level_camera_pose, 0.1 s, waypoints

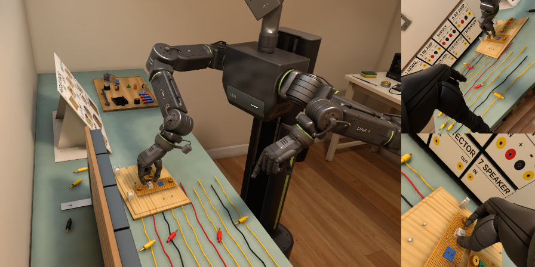R -109 630 823, 1 100 -1, -88 1 -47, 12, tips 13 22 105, 13 57 105, 5 37 60, -8 34 54, -18 33 49. L 225 499 713, 0 100 0, 97 0 23, 60, tips 13 11 103, 13 -88 104, 5 -36 62, -9 -33 56, -18 -33 51. Base. Camera 679, 4 48 88, 100 -8 0
R473658456501600499412501453012t500500500i500500500m500500500r500500500l500500500 L556625428500600500597500523060t500500500i500500500m500500500r500500500l500500500 B500500500

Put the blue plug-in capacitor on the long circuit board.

R463652485501600498411500454012i500501500m500500502r500500501l500500501 Lt501499500i500499500m500500501
